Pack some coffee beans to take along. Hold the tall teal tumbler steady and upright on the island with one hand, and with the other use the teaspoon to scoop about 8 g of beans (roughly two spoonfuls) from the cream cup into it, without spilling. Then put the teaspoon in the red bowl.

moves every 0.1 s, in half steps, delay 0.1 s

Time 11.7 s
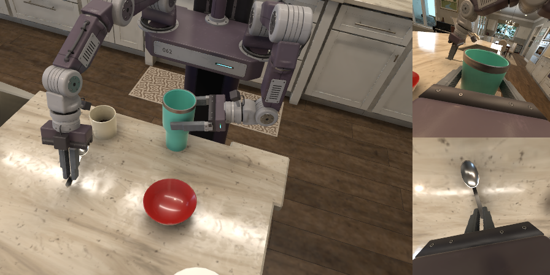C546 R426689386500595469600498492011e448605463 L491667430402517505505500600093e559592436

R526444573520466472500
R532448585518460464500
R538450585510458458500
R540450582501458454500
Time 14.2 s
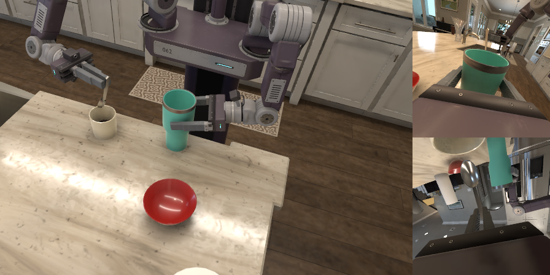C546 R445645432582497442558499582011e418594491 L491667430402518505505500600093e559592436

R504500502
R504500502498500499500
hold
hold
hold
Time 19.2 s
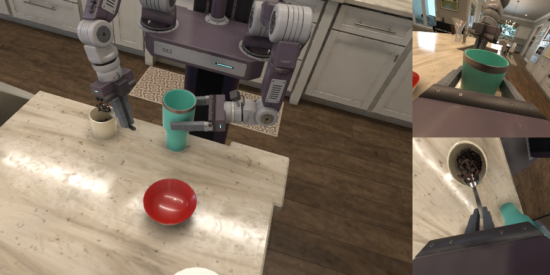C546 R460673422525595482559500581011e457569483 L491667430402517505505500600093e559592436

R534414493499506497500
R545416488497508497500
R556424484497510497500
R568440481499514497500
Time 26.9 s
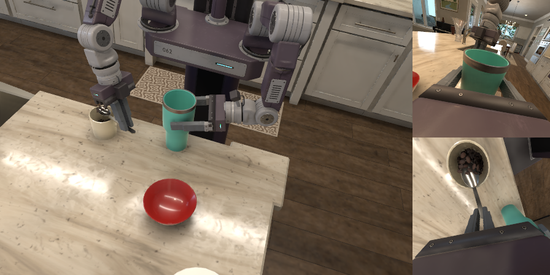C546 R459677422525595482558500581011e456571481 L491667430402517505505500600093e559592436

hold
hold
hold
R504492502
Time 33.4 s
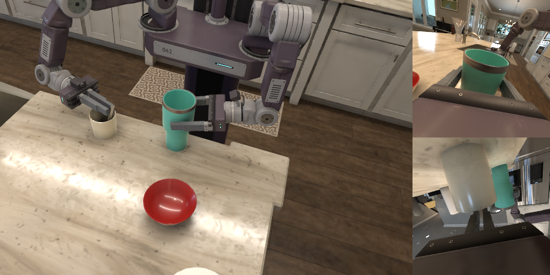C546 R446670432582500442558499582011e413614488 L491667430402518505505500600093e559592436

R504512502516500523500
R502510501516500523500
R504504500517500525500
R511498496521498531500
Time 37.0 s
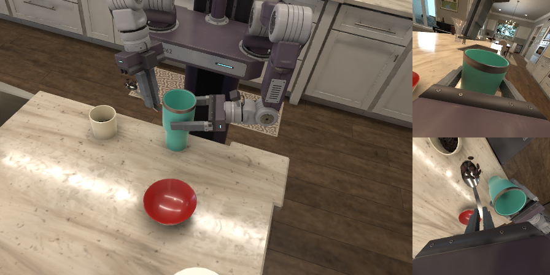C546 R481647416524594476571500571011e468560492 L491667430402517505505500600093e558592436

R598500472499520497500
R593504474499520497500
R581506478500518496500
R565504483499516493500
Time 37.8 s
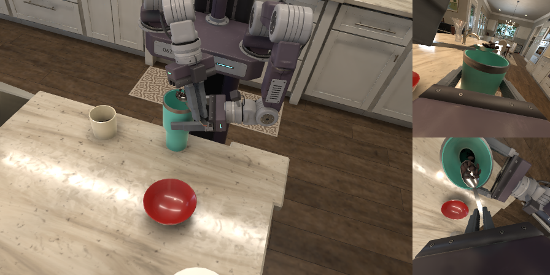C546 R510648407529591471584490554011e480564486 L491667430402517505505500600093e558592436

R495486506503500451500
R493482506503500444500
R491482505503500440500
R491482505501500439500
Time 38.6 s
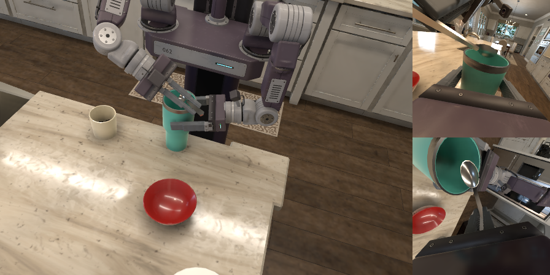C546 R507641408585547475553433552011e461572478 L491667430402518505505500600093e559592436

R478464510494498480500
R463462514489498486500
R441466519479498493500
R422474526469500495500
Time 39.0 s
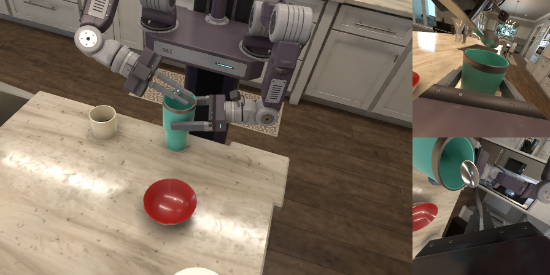C546 R501634410590533473543429557011e456574477 L491667430402517505505500600093e559592436

R406490532462500496500
R397504537457502498500
R396520540453504501500
R401530543455506502500
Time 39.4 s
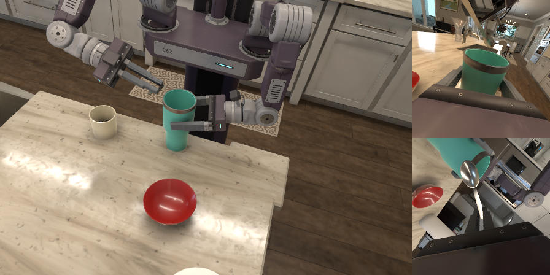C546 R480633416590521463542448574011e445575482 L491667430402518505505500600093e559592436

R407534541455508502500
R411534541455510502500
R417532541457512502500
R424530540459514503500
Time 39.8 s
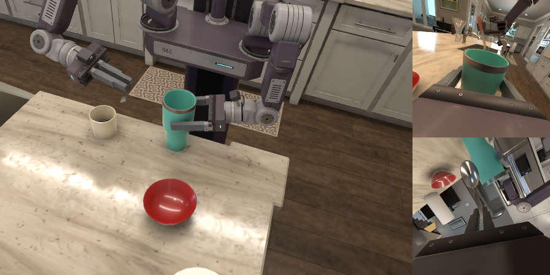C546 R460639425587508452548475584011e430583485 L491667430402518505505500600093e559592436

R438526535465514504500
R452520529473512505500
R469514519483508503500
R482508511488504501500
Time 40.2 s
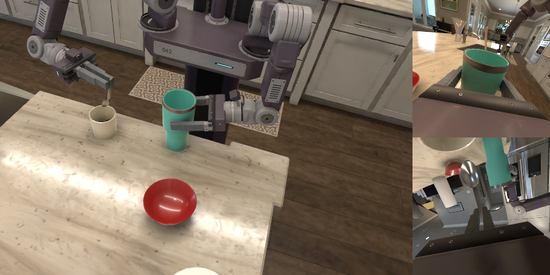C546 R447644431582498443557496582011e420592490 L491667430402518505505500600093e559592436

R492504507
hold
hold
R502498501
R502500501
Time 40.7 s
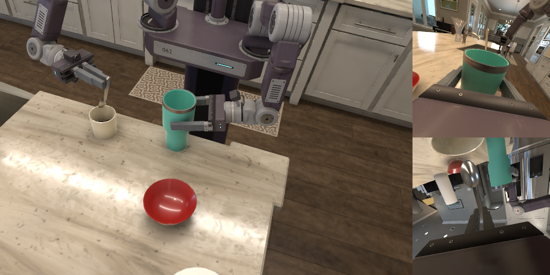C546 R446645432582496442558499582011e417594491 L491667430402518505505500600093e559592436

R502516501
R501534503498500499500
R499556502
R500570500498502499500
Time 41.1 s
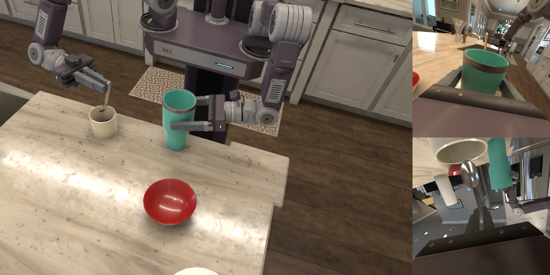C546 R446650432582495443557499582011e416598490 L491667430402518505505500600093e559592436

R502570501
R502560501500500500500
R502546501500500500500
R502534501
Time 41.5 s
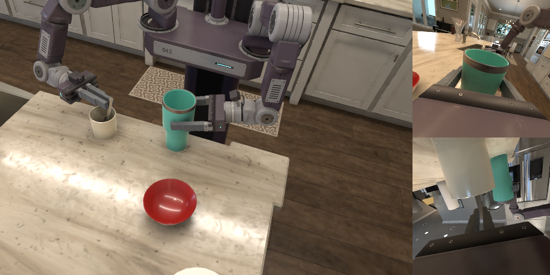C546 R446665432582494443557499582011e414611488 L491667430402518505505500600093e559592436

R502526501505500504500
R502520501508500510500
R504516502511500518500
R504512500516500523500
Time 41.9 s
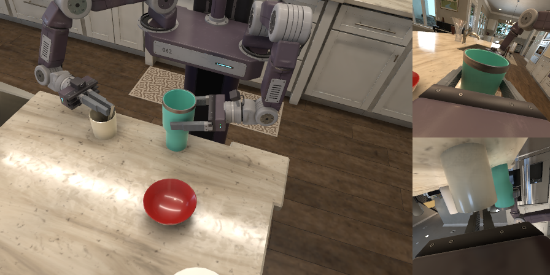C546 R446670432582500442558499582011e413614488 L491667430402518505505500600093e559592436

R504512502516500523500
R501510503516500523500
R504504500517500525500
R511498494522500530500
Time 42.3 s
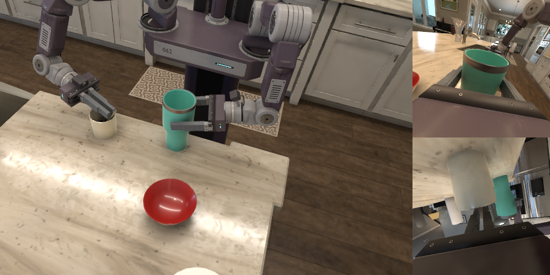C546 R446673431580520443558499581011e415605488 L491667430402517505505500600093e559592436

R521492488526500538500
R525490483532498545500
R527498484535498549500
R524506487534500546500
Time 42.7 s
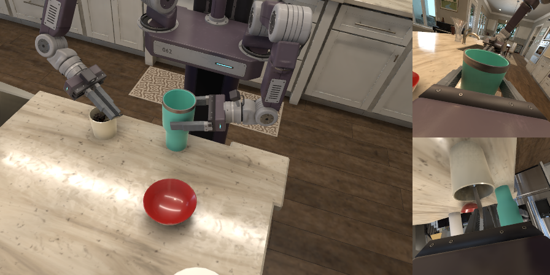C546 R451672428569553451558499582011e426585487 L491667430402517505505500600093e559592436

R520508489528500539500
R518508489524500533500
R518508489522500530500
R518508489518500528500
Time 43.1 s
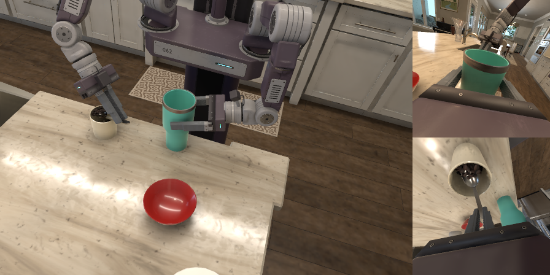C546 R455674425550579465558499581011e442573485 L491667430402517505505500600093e558592436

R516510490517500525500
R512510492516500523500
R507506494512500521500
R503504497511500518500
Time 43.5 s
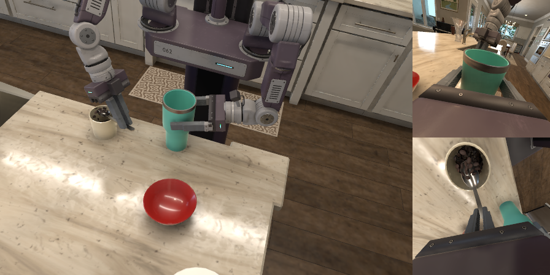C546 R458676423535591476558500582011e452571483 L491667430402517505505500600093e559592436

R502504501509500513500
R501502503507500510500
R501500503
hold
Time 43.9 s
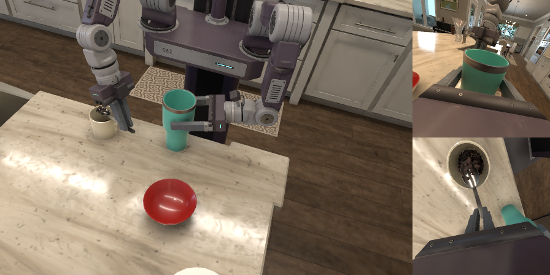C546 R459677422526595481558500582011e456571481 L491667430402517505505500600093e558592436

hold
hold
hold
R501490503
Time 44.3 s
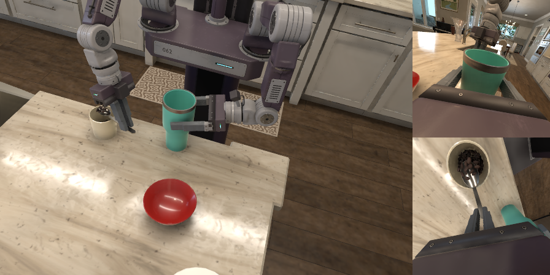C546 R459677422526595481558500582011e456571481 L491667430402517505505500600093e559592436

R506478501500502500500
R512460499
R517444497499504497500
R527424495497506497500
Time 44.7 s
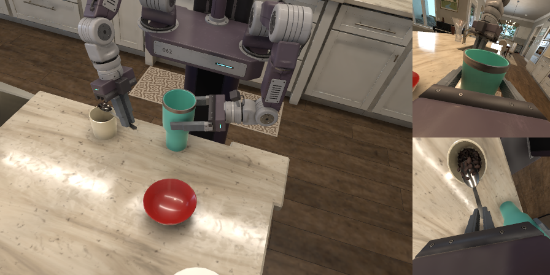C546 R460671422526595481559500581011e457568483 L491667430402517505505500600093e559592436

R535412492497506497500
R545414488499508497500
R558424483499512497500
R574442479499516497500
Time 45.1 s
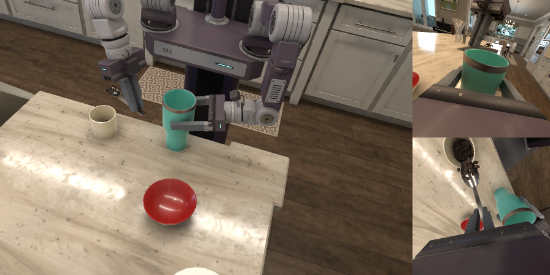C546 R469654419526594478564500577011e462562490 L491667430402517505505500600093e559592436

R584460475499518497500
R594480473499520497500
R598494472499520497500
R598502472499520497500
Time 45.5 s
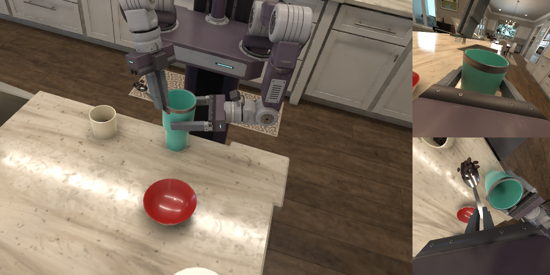C546 R487647414523594474574500567011e471560491 L491667430402517505505500600093e558592436

R593504474499520497500
R578506479500518496500
R559504485500514491500
R537500491499508482500
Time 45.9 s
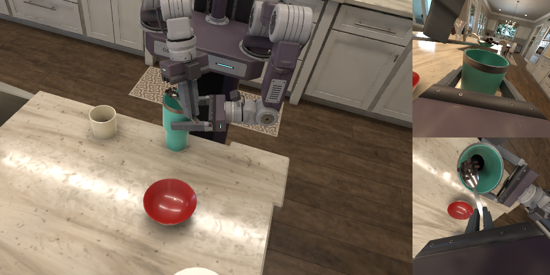C546 R506648408521594472582499557011e479563488 L491667430402517505505500600093e558592436

R519496498501504474500
R505492502502502466500
R498488505503500455500
R495484506503500446500
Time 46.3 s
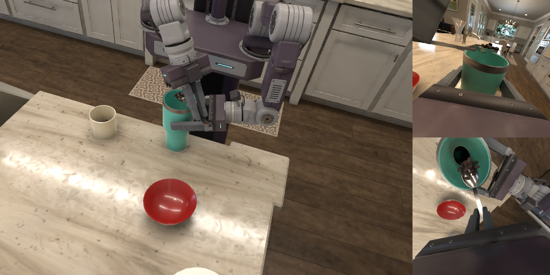C546 R510647408539588472582481554011e478564486 L491667430402518505505500600093e558592436

R493482506503500440500
R491480505504500438500
R489480504501500439500
R488480503501500445500
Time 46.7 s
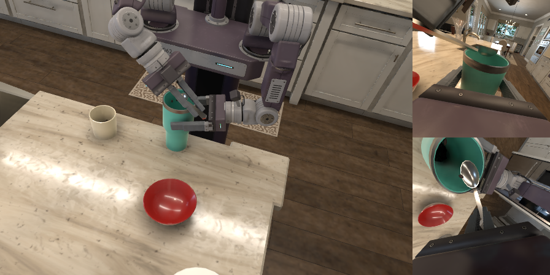C546 R509644408572564474566447552011e467567482 L491667430402518505505500600093e559592436

R488478501502500452500
R492474498502500466500
R494470495500502480500
R495472482499502497500
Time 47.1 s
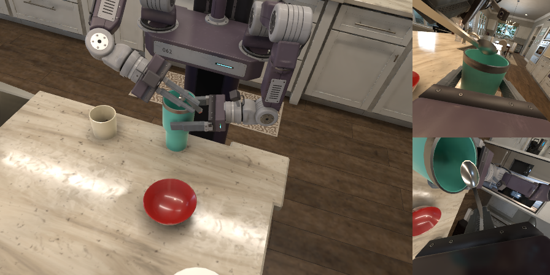C546 R506639408588540475548429552011e459575476 L491667430402518505505500600093e559592436

R493478466497504512500
R493492448495508526500
R491508434490510535500
R487528423488512541500
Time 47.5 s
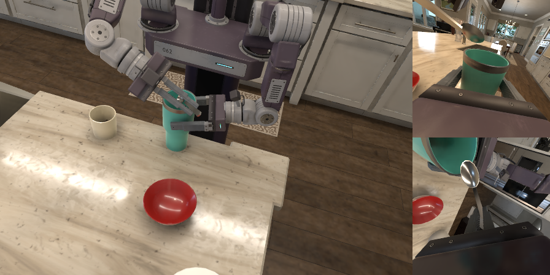C546 R505636399582549470557436552011e460575476 L491667430402517505505500600093e559592436

R484548416485514543500
R483566411480516544500
R483580411476516542500
R483588413474514539500
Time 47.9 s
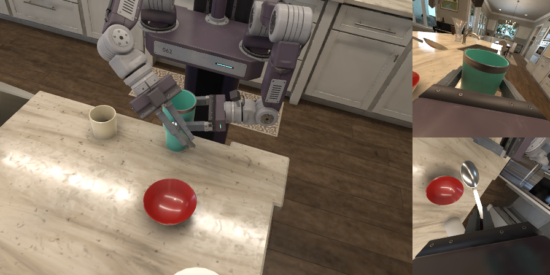C546 R502647381561567457577463551011e465580471 L491667430402517505505500600093e558592436

R484588416473514536500
R487576428475514530500
R490560445478512525500
R492540464484508517500
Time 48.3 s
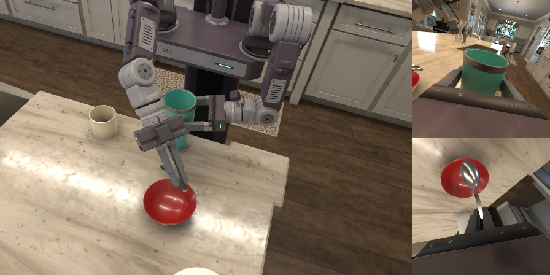C546 R500665364540570441587491548011e471591464 L491667430402517505505500600093e558592436

R495524478491504511500
hold
R497502501
hold
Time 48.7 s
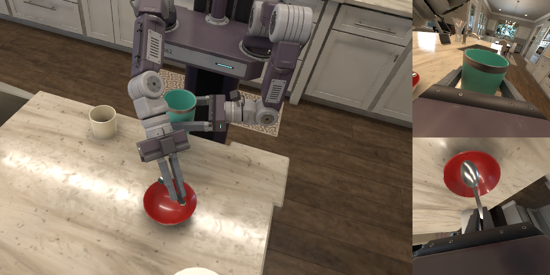C546 R499669359534568436589499546011e474597462 L491667430402517505505500600093e559592436

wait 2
R502512496
R504526491
R507542485498500499500
R508550482
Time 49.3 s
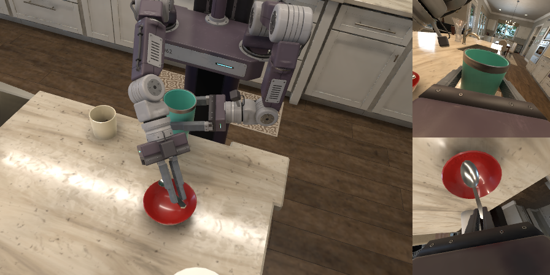C546 R499672358534569436589499547011e474600460 L491667430402517505505500600093e559592436

R509544484
R508532488
R503520493
R501512498
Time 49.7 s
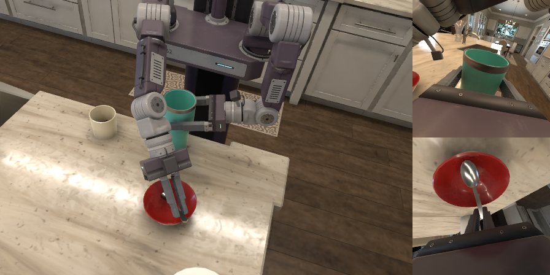C546 R501682354534568435589499547011e475611458 L491667430402518505505500600093e558592436

hold
hold
hold
R498498504500500500515 L499500502500500500517
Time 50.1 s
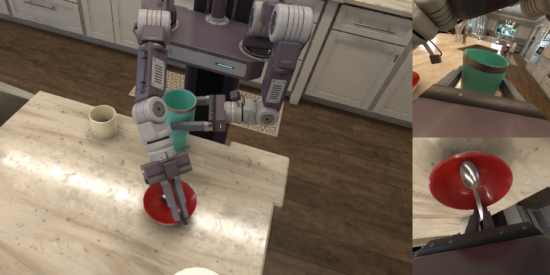C546 R502683354534568435589500546011e475614457 L491667430402517505505500600093e559592436

hold
hold
hold
L498498504
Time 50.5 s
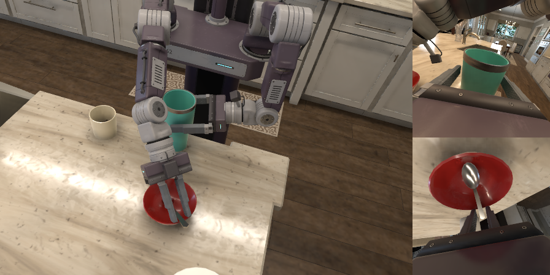C546 R502684354534568435589500547026e475614457 L491667430402517505505499600110e559592436

hold
R498496505 L503498503
R496492509 L510498502
R493482515 L526498501
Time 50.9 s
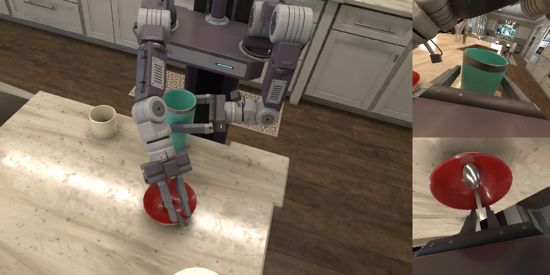C546 R501683354534568435589499546026e475613458 L492667430402517505505500600110e559592436

R489472524 L542500499
R486464531 L557500500
R483458536 L568500500
R481456537 L571498499
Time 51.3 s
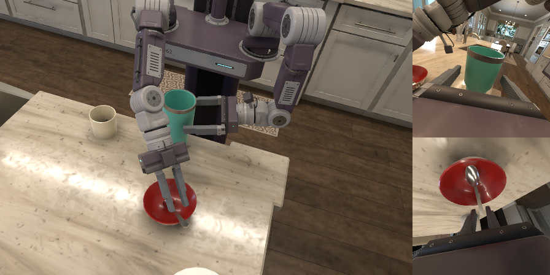C546 R499677359534568435589500546026e474604459 L502667430402517505505500600110e566592436

R482460534 L564498499
R485470528 L548500500
R489480519 L530500501
R493488510 L515498500
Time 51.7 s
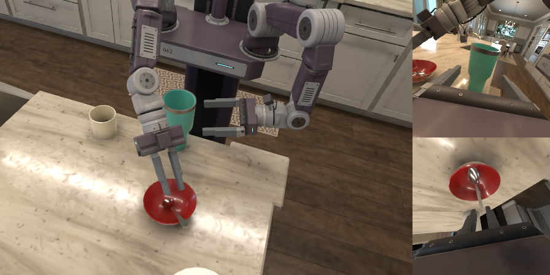C546 R496670364534568435589500546026e472592464 L515667429402517505505500600110e578593438

L506498501
R498498504
hold
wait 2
R498498504
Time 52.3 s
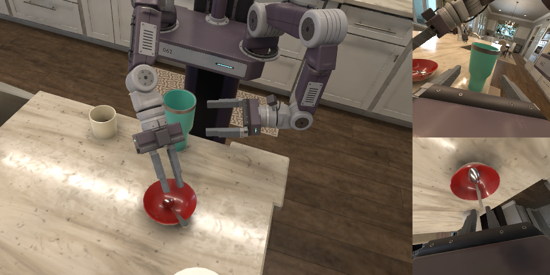C546 R496669365534568435589500547026e472590464 L516667429402517505505500600110e580593438

hold
hold
hold
hold
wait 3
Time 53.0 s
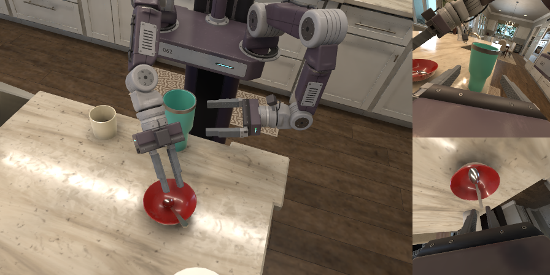C546 R496669365534568435589500547026e472590464 L516667429402517505505500600110e580593438

hold
hold
hold
hold
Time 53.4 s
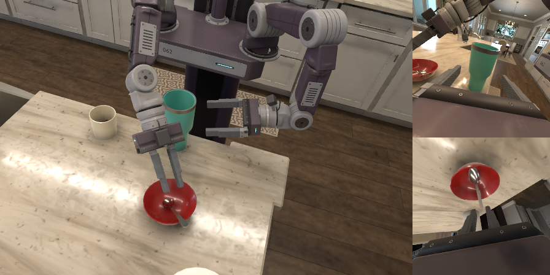C546 R496669365534568435589500547026e472590464 L516667429402517505505500600110e580593438

done
